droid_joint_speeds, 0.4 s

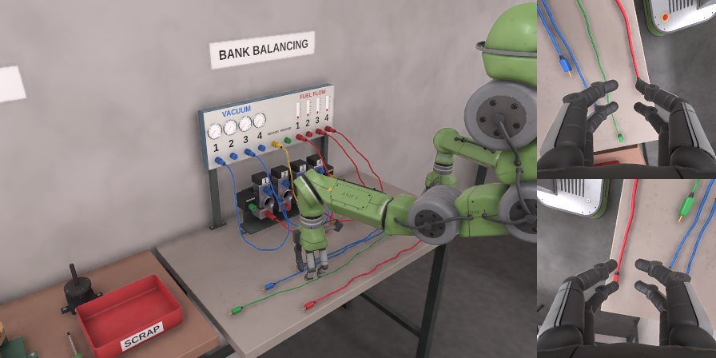R joints 12 -31 80 38 34 -107 6, 440 -276 866, -1 1 -100, 97 26 0, 23, tips 19 -20 147, 18 20 146, -18 20 147, -18 -20 146. L joints 13 -26 78 38 36 -110 4, 457 281 878, 0 0 -100, -95 32 0, 23, tips 19 20 146, 18 -19 147, -18 -20 147, -18 20 147. Torso joints 807. Base. Camera -208 893 1590, 73 -53 -43, -59 -80 -3

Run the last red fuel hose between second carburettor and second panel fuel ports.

[0.20, 0.06, -0.14, -0.06, -0.11, 0.23, 0.28, 0.81, 0.000, 0.000, 0.000, 0.000, 0.000, 0.000, 0.000, 0.000, 0.000, 0.000, 0.000, 0.000, 0.04, -0.15, -0.09, 0.04, -0.14, 0.29, 0.36, 0.82, 0.000, 0.000, 0.000, 0.000, 0.000, 0.000, 0.000, 0.000, 0.000, 0.000, 0.000, 0.000, 0.000, 0.000, 0.000, 0.000]
